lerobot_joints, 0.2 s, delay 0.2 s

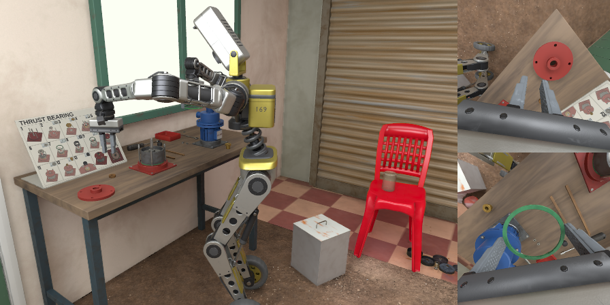R joints 81 65 -53 134 -72 113 -57, 291 -243 255, 0 0 -100, 78 62 0, 107. L joints 115 50 -122 83 -73 80 -63, 500 330 182, 0 0 -100, 100 1 0, 24. Torso joints 403. Base. Camera -91 1579 591, 10 -95 -31, -99 -11 0
{"right_j1.pos": 80.6, "right_j2.pos": 65.3, "right_j3.pos": -53.0, "right_j4.pos": 134.2, "right_j5.pos": -71.9, "right_j6.pos": 112.9, "right_j7.pos": -57.1, "right_grip.pos": 97, "left_j1.pos": 115.4, "left_j2.pos": 50.4, "left_j3.pos": -122.4, "left_j4.pos": 83.1, "left_j5.pos": -72.5, "left_j6.pos": 80.4, "left_j7.pos": -62.8, "left_grip.pos": 22, "t1.pos": 402.9, "forward.pos": 0.0, "left.pos": 0.0, "turn_left.pos": 0.0}

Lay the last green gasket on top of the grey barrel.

{"right_j1.pos": 93.5, "right_j2.pos": 46.4, "right_j3.pos": -75.1, "right_j4.pos": 123.5, "right_j5.pos": -78.3, "right_j6.pos": 102.7, "right_j7.pos": -51.7, "right_grip.pos": 95, "left_j1.pos": 115.3, "left_j2.pos": 50.4, "left_j3.pos": -122.5, "left_j4.pos": 83.2, "left_j5.pos": -72.5, "left_j6.pos": 80.2, "left_j7.pos": -62.8, "left_grip.pos": 22, "t1.pos": 404.7, "forward.pos": 0.0, "left.pos": 0.0, "turn_left.pos": 0.0}
